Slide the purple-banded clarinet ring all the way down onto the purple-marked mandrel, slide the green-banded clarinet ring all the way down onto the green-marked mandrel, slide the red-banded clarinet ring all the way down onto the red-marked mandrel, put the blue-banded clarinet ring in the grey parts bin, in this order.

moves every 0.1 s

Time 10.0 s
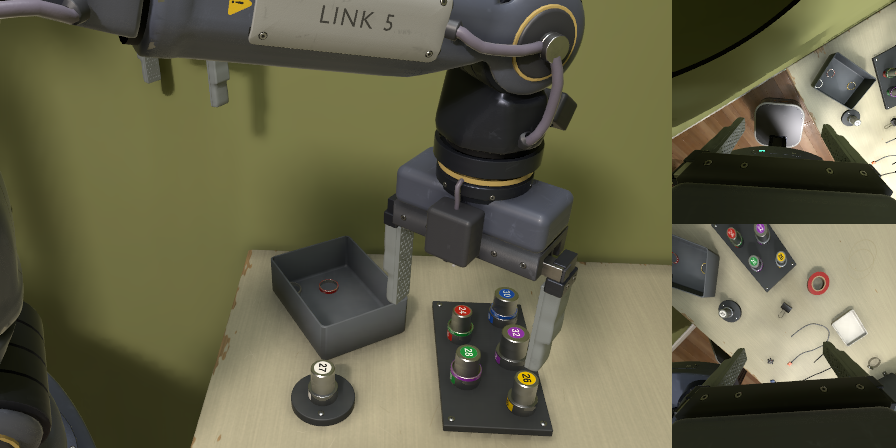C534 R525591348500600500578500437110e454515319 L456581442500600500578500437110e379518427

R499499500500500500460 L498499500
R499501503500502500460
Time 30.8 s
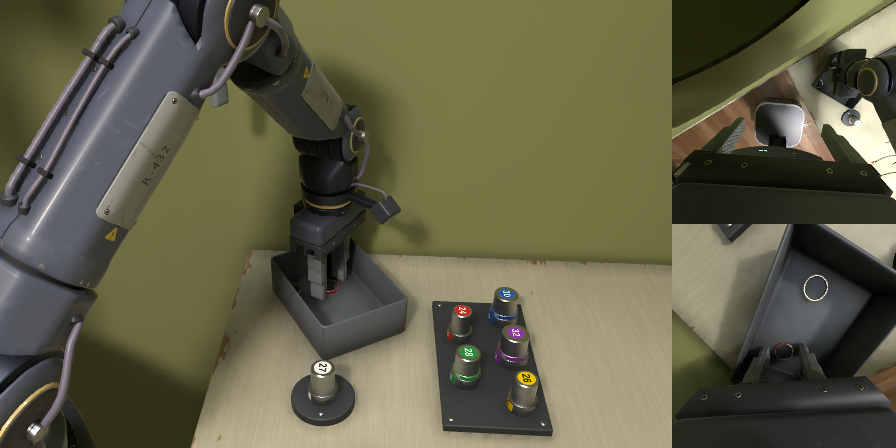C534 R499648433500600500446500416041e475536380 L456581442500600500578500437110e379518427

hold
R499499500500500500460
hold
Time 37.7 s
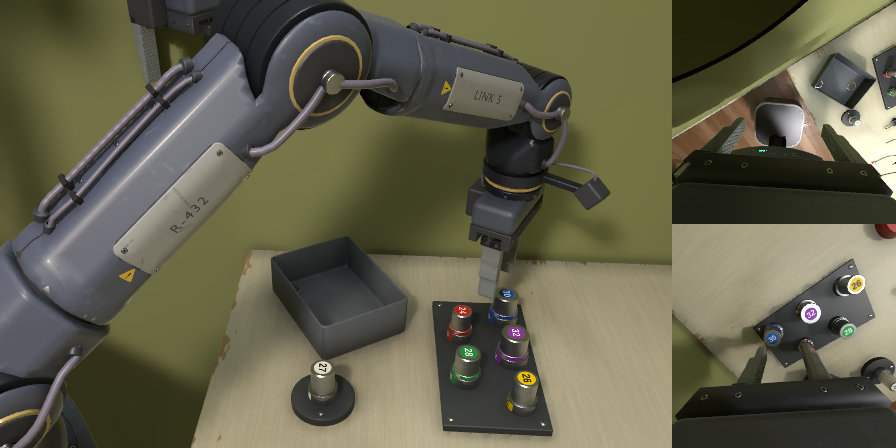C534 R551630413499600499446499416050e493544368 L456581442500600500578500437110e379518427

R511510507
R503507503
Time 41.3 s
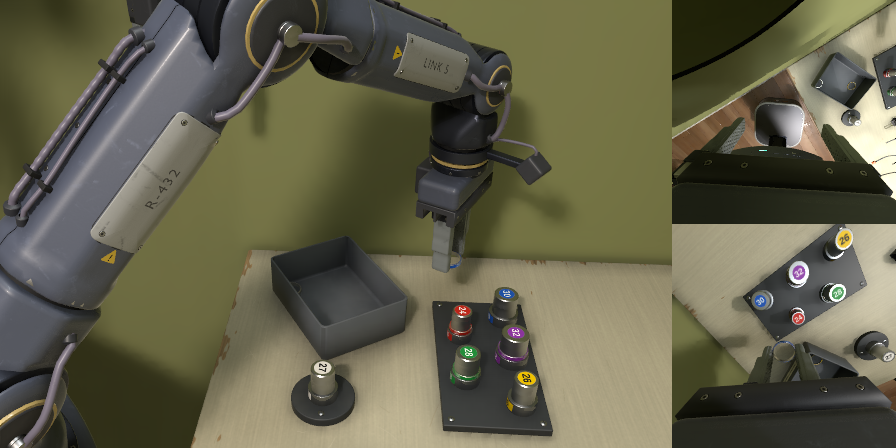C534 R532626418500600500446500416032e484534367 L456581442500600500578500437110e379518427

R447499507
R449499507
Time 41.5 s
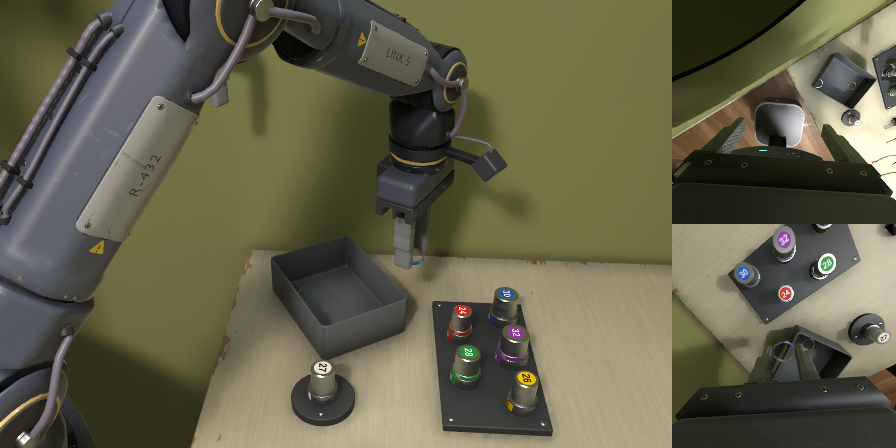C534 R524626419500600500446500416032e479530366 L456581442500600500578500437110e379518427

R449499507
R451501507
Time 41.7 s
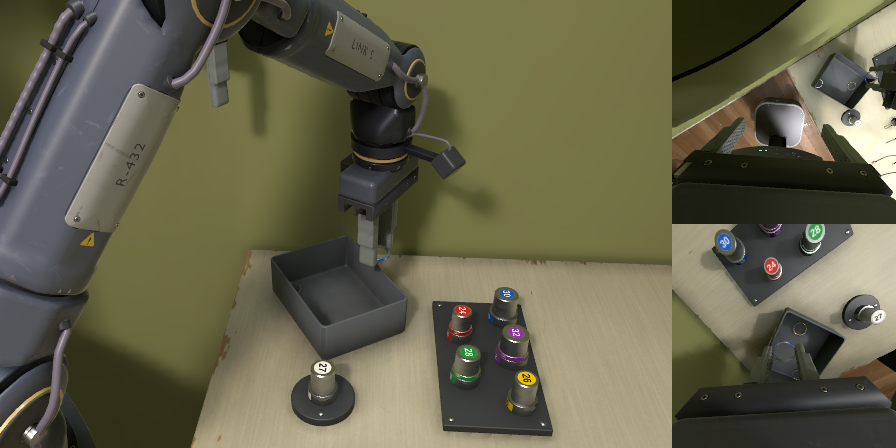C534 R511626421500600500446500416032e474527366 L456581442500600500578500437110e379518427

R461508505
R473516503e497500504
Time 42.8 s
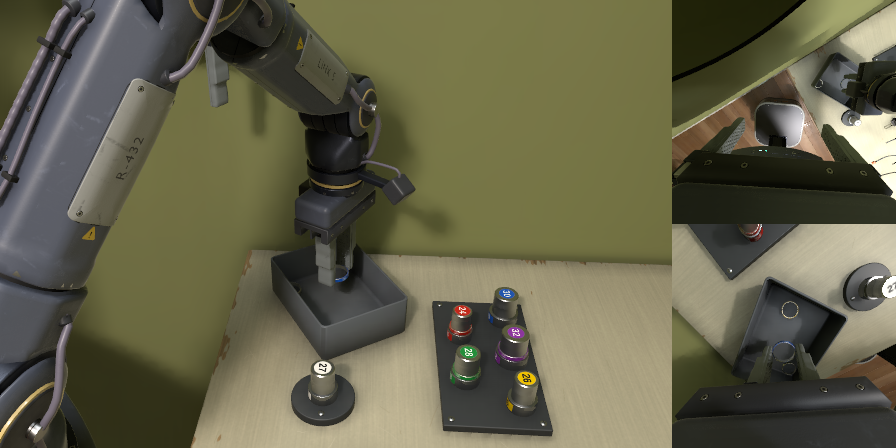C534 R501635423500600500446499416032e472527369 L456581442500600500578500437110e379518427

R499517499
R499520499
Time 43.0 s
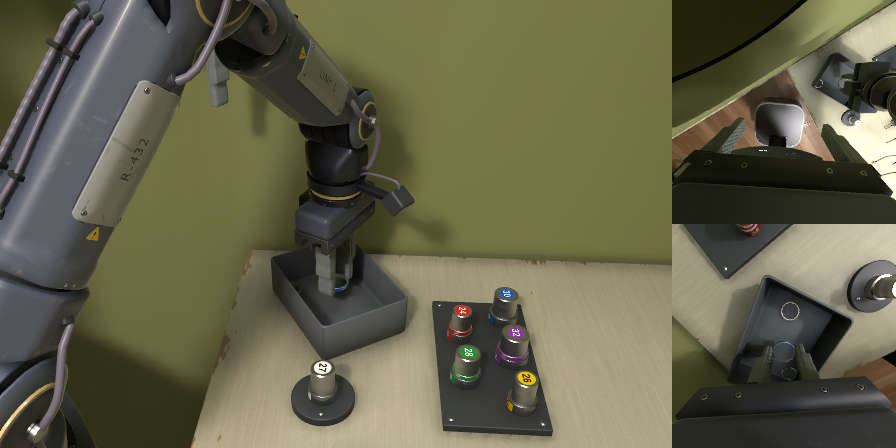C534 R501640423499600499446499416032e473528370 L456581442500600500578500437110e379518427

R499521499
R499518500
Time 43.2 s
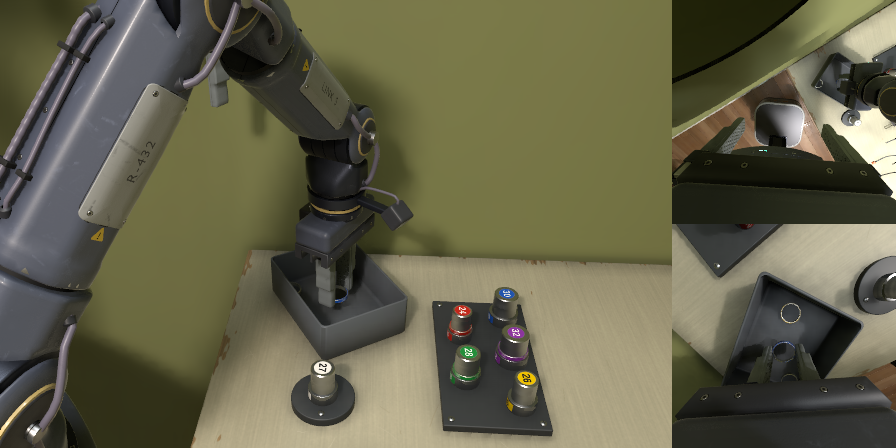C534 R501644422499600499446499416032e474530373 L456581442500600500578500437110e379518427

R499514500
R499509500
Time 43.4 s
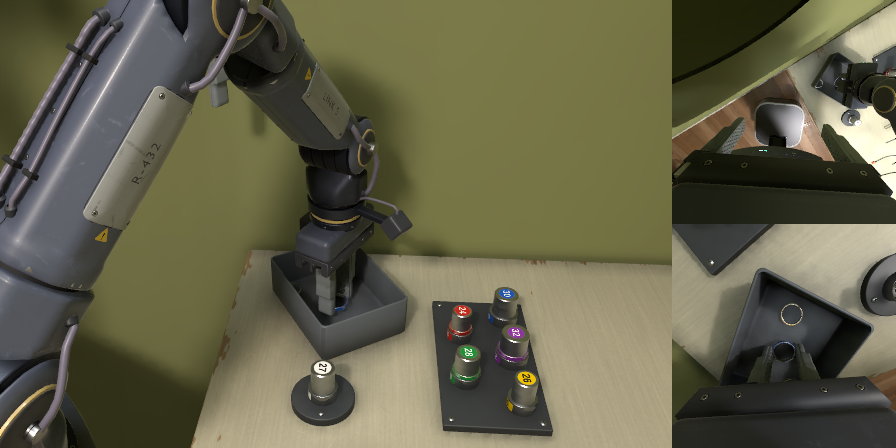C534 R501647423499600499446499416032e475532374 L456581442500600500578500437110e379518427

R499506499
hold
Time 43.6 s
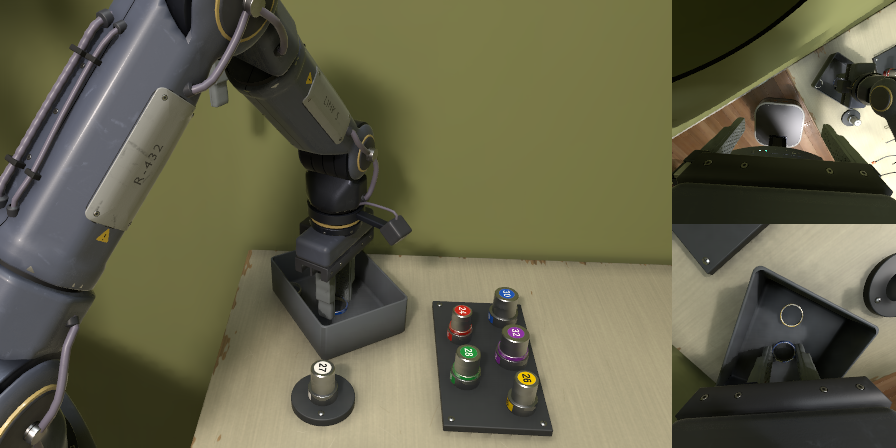C534 R501648423499600500446499416032e476532375 L456581442500600500578500437110e379518427

hold
hold
R499499500500500499514
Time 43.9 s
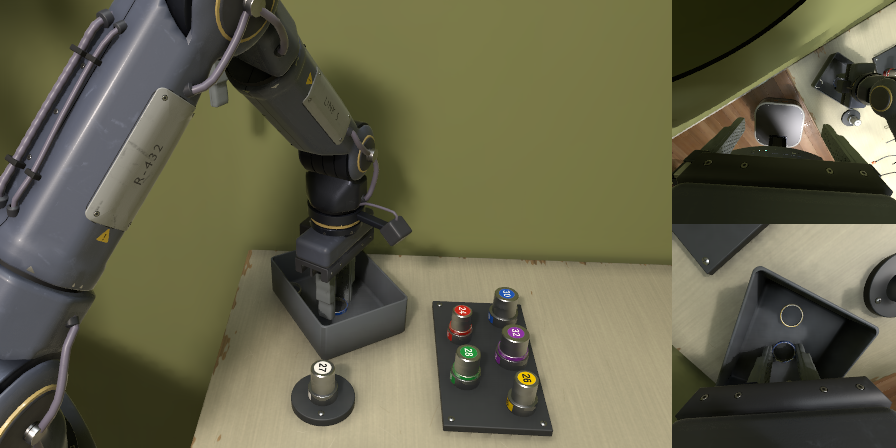C534 R501648423500600500446499416032e476532375 L456581442500600500578500437110e379518427

hold
R499499500500500500500
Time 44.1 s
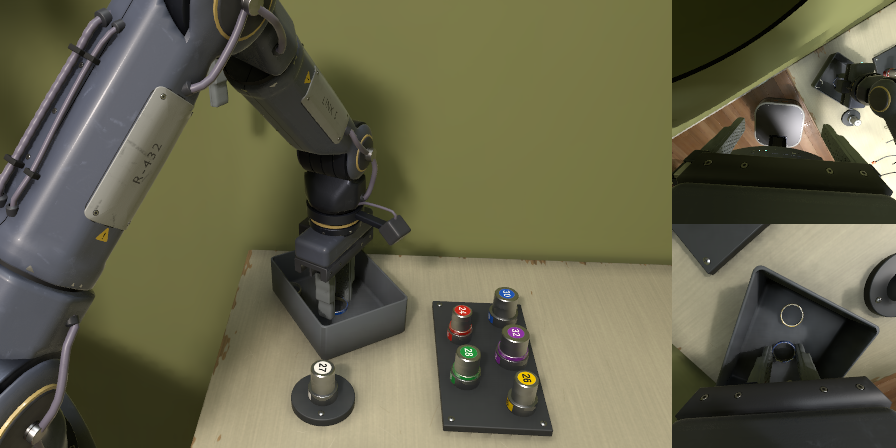C534 R501648423500600500446500416032e475532375 L456581442500600500578500437110e379518427

hold
hold
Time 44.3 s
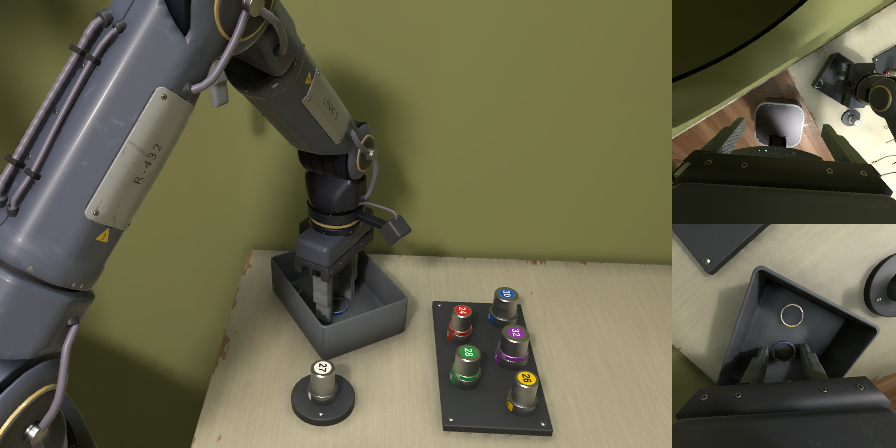C534 R501648423500600499446500416046e475532375 L456581442500600500578500437110e379518427

hold
R499496499
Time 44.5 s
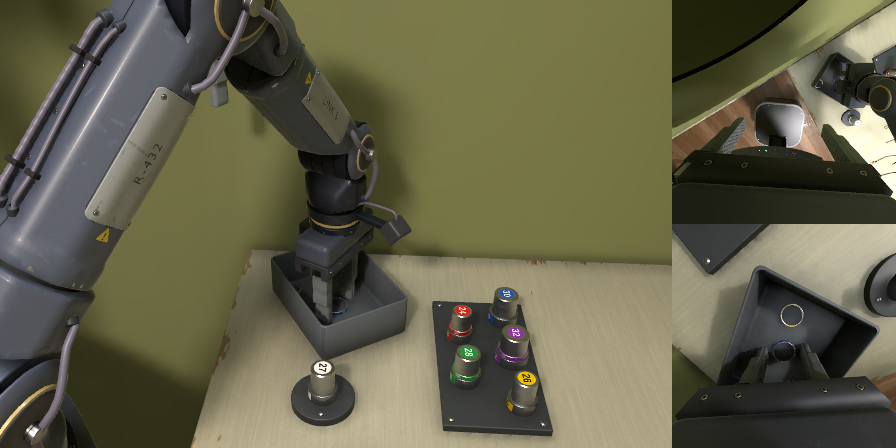C534 R501648423500600499446499416046e475532375 L456581442500600500578500437110e379518427

R499490499
R499479499
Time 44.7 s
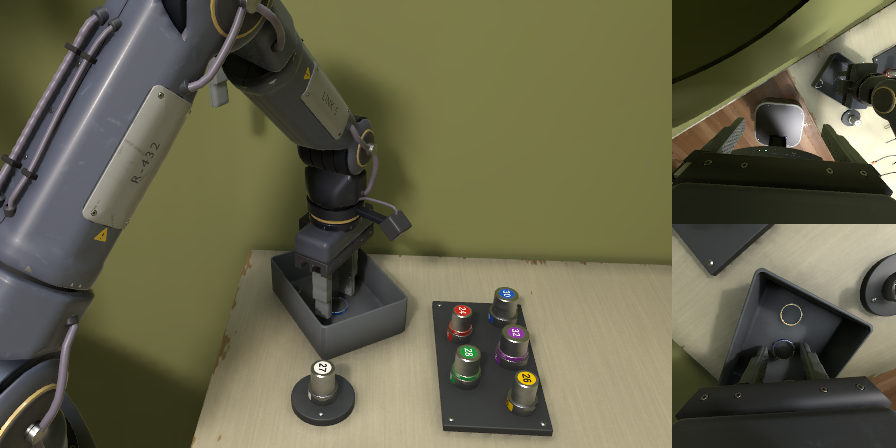C534 R501646423500600500446500416046e475531374 L456581442500600500578500437110e379518427

R500469500
R500459500
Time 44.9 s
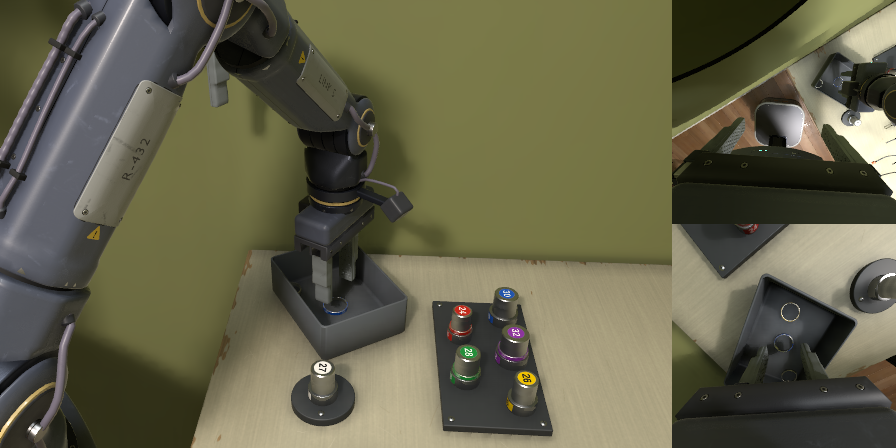C534 R501640423500600500446500416046e473529371 L456581442500600500578500437110e379518427

R499451500
R499450499
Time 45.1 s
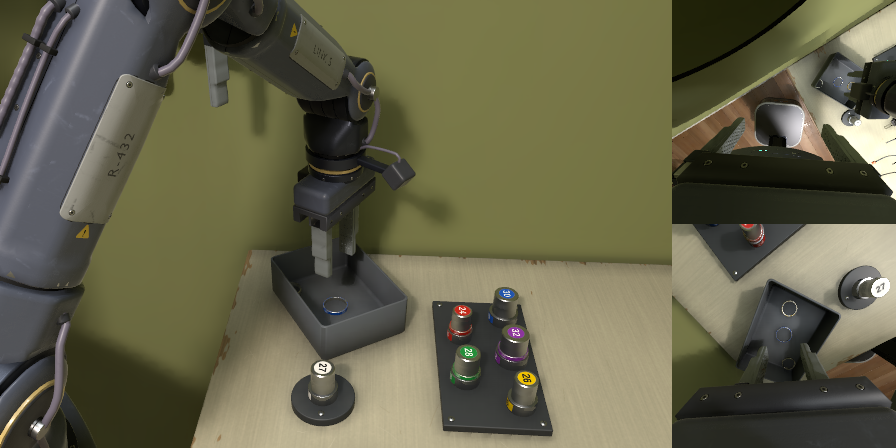C534 R501630423500600500446500416046e471525367 L456581442500600500578500437110e379518427

R499455499
R499464500
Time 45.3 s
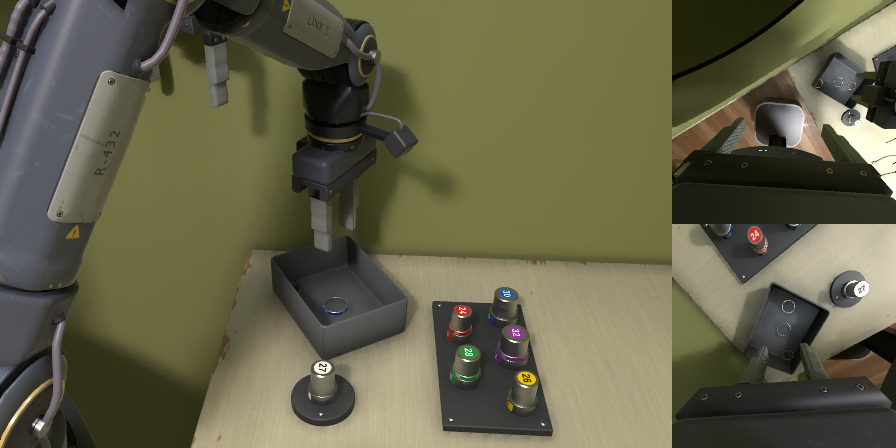C534 R501618423500600500446500416046e468522363 L456581442500600500578500437110e379518427

R499475500
R499486500
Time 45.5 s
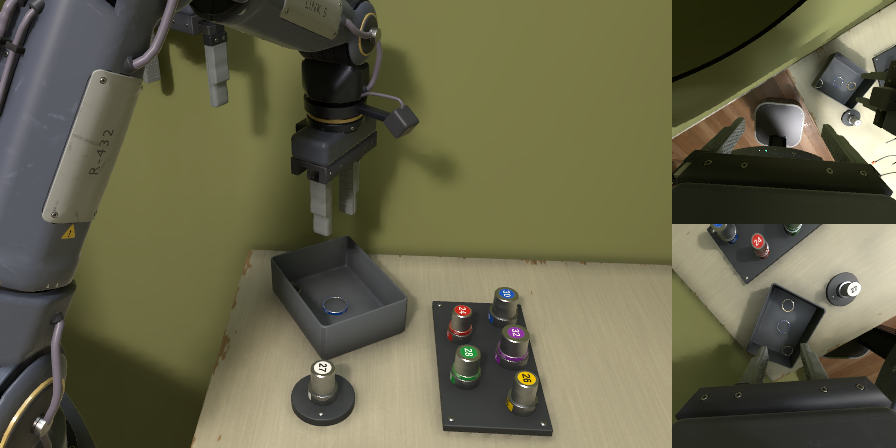C534 R501614423500600500446500416046e467521361 L456581442500600500578500437110e379518427

R500494500
R499498499
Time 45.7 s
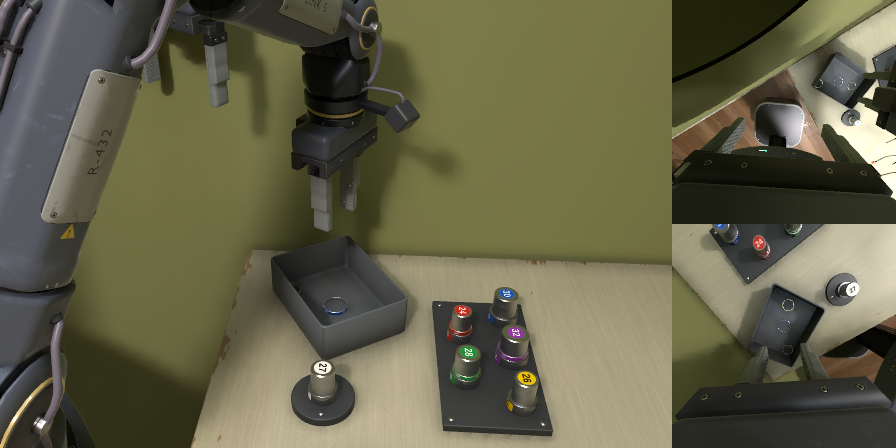C534 R501613423500600500446500416046e467521360 L456581442500600500578500437110e379518427

hold
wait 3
R500500499
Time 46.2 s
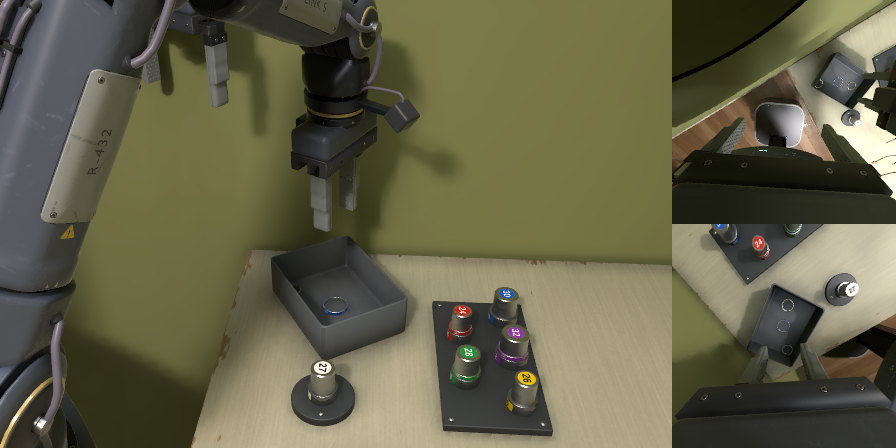C534 R501613423500600499446500416046e467521360 L456581442500600500578500437110e379518427

hold
hold
R499500500
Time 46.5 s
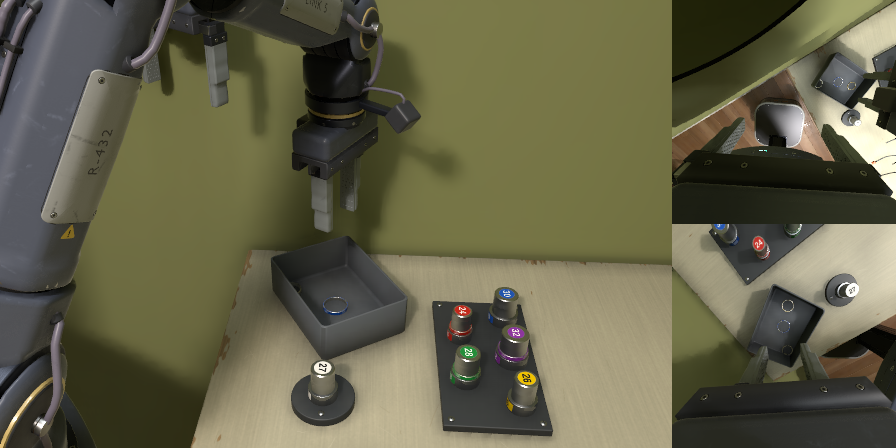C534 R501613422500600499446500416046e467521360 L456581442500600500578500437110e379518427

hold
hold
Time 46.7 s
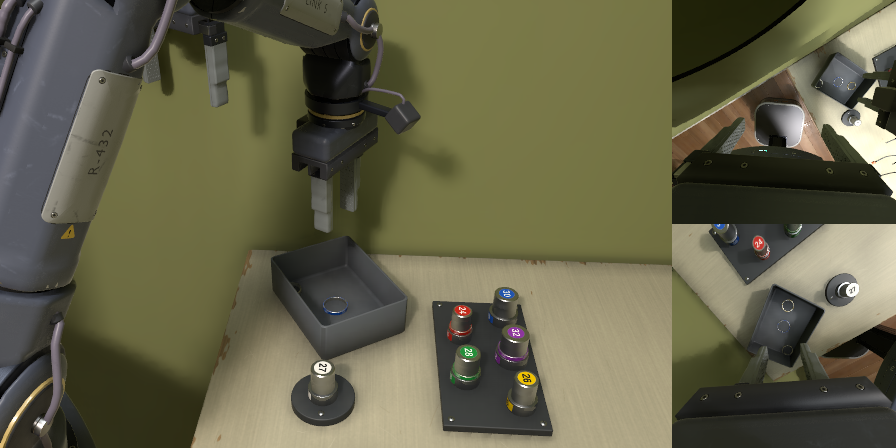C534 R501614423500600499446499416046e467521360 L456581442500600500578500437110e379518427

hold
hold
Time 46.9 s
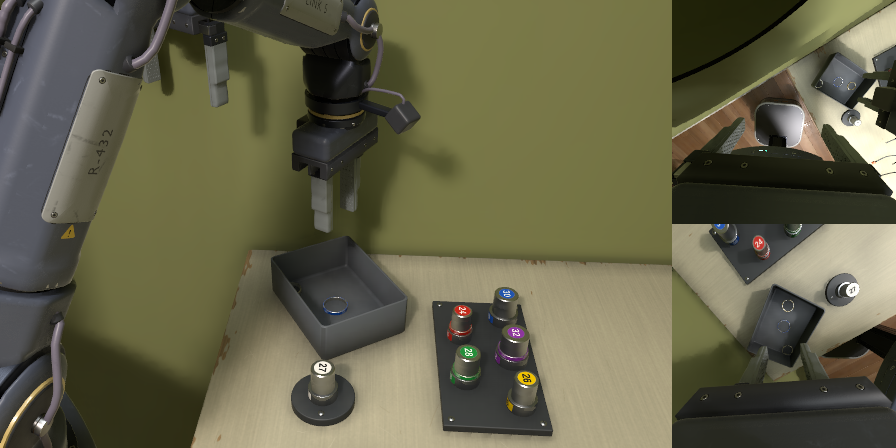C534 R501614423500600499446500416046e467521360 L456581442500600500578500437110e379518427

hold
hold
